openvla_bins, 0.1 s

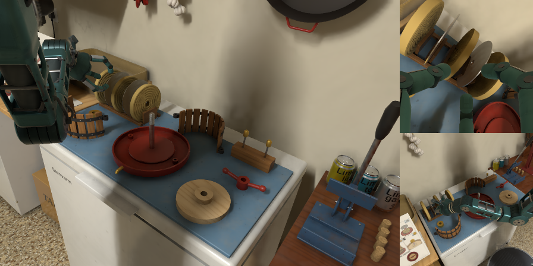R -331 -192 1022, 45 17 88, 85 23 -48, 46, tips 0 -31 152, 27 15 152, -27 15 152. Base. Camera 611, 8 -84 -54

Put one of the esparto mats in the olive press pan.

117 124 144 126 126 138 79 128 128 128 128 128 128 128 128 128 128 128 128
